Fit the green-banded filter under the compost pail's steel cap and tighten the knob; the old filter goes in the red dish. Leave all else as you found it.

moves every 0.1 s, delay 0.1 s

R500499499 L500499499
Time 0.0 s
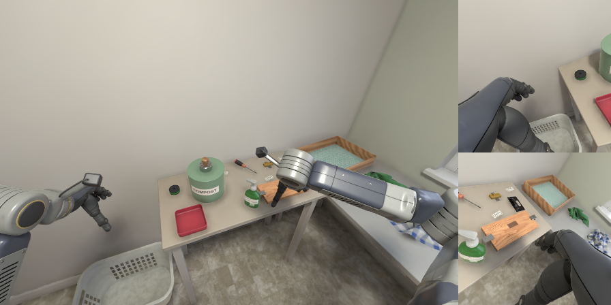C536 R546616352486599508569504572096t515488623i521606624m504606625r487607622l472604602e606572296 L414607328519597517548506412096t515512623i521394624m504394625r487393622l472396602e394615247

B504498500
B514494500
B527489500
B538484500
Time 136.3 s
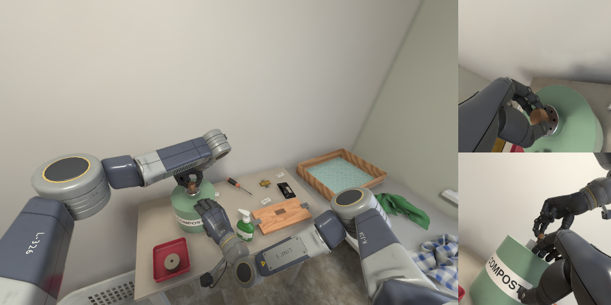C536 R477637344453558566466419547062t515508625i521585625m504586625r488586622l473588609e575588313 L466619366499600500592500462019t522471624i525436626m504438624r490458556l478458551e433559305

Rm500482497 L500499500500483500500t496489497i499506498m501504498
L499500500500484500500t502500500i500499500m500501500
L499500500500487500500t502502500i500498500m500500499
L499500499500490500500t502502499i500496500m500498499
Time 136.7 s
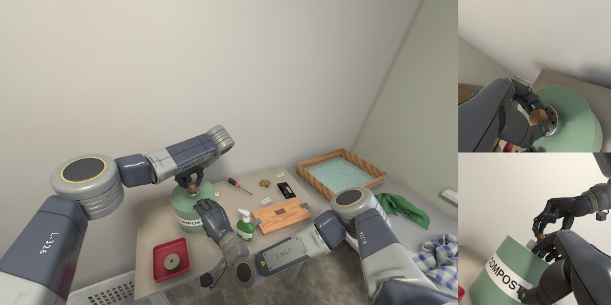C536 R476637344452558566466419547062t515508625i521585625m504586625r488586622l473588609e575588313 L466619366500600499599500483022t520473624i526436626m504436625r490458556l478458551e439560306

Ri500492501 L500500499500493500500t501503499i500495500m500497499
R500508499 L500499500500495500500t498507500i499492500m500492500r500502504l500502504
R500500498 L500491500500497500500t495506501m501493501r500501504l500501503
R501489497 L500481499t495503501m502495501r500501507l501502506
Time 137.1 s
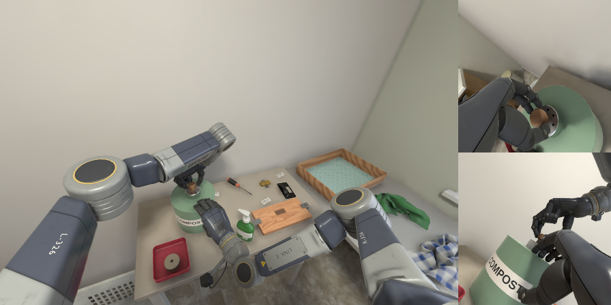C536 R477637344453559566465419548061t515508625i521585626m504585625r488586622l473588609e575588313 L466618366500600499600500496035t521479624i525428626m504430624r490459558l478460553e443561306

R509480486e511484500 L499473493503504499500t496509501i499491500m502490501r500501505l501501503e485481496
R517474473i500501499m500493498e517483498 L498469486506509499500t498509500i499490500m501490500r500501504e470472493
R518478472i500506499m500509502e517488496 L496474480508512498500l500500502e463471490
R514486479i500507500m500515503 L496483477508514498500i500497500m500496500r500500502e463478488
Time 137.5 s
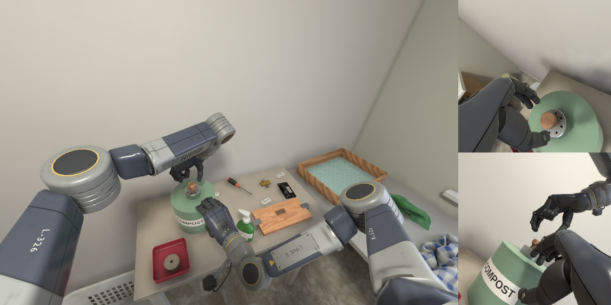C536 R481629337453561564464421550050t515508625i521578626m504569622r488586622l473588609e580583311 L466608363501600504599500489051t516486625i524420626m506420625r490460564l479461556e437553304

R507494489i500505500m500514502 L496490478508514498500t499501500e466485488
R502498497 L496491480507514498500l500500502
R500500499 L497492484505511499500
L498495488504507499500
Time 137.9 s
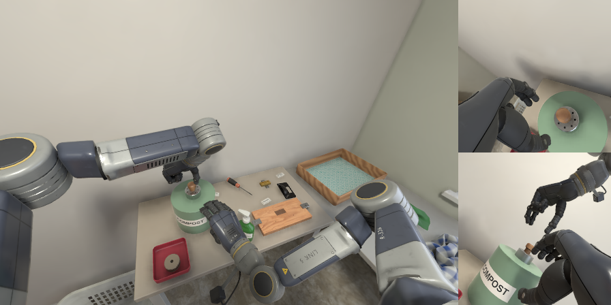C536 R485626332453561564464421550061t515508625i521585626m504584625r488586622l473588609e584581311 L465602355506599516595500469058t515490625i524417626m506416625r490460565l478461558e421545299

L500497493502504499500
hold
L500500499500500500500
hold
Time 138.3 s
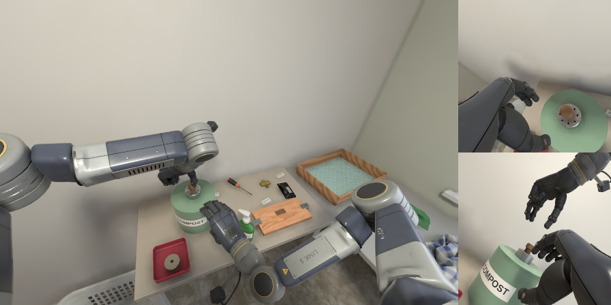C536 R485626332453561564464421550062t515508625i521585625m504585625r488586622l473588609e584581311 L465601352508598519592500462058t515490625i524417626m506416625r490460566l478461560e417544296

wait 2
L500499498
R499500498
L500499498
R500500499
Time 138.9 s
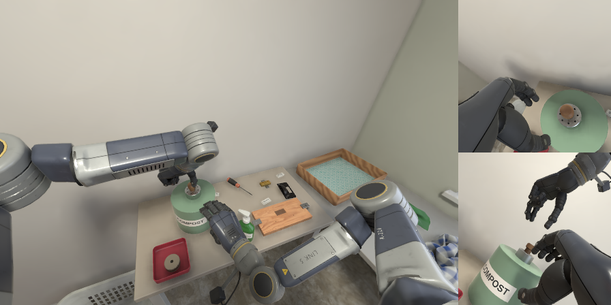C536 R484626332453561564464421550062t515508625i521585625m504585625r488586622l473588609e583581311 L465601351508598519593500462058t515490625i524417626m506416625r490460566l478461560e417544296

hold
hold
hold
hold
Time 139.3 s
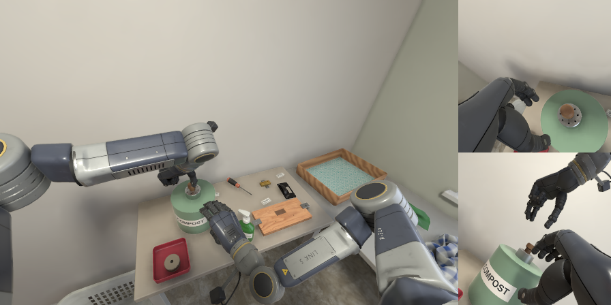C536 R485626332453561564464421550062t515508625i521585625m504585625r488586622l473588609e584581311 L465601351508598519593500462058t515490625i524417626m506416625r490460566l478461560e417544296

hold
hold
hold
hold
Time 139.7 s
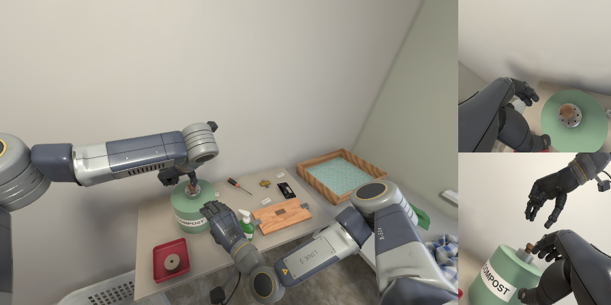C536 R485626332453561564464421550062t515508625i521585625m504585625r488586622l473588609e584581311 L465601351508598519593500462058t515490625i524417626m506416625r490460566l478461560e417544296

done
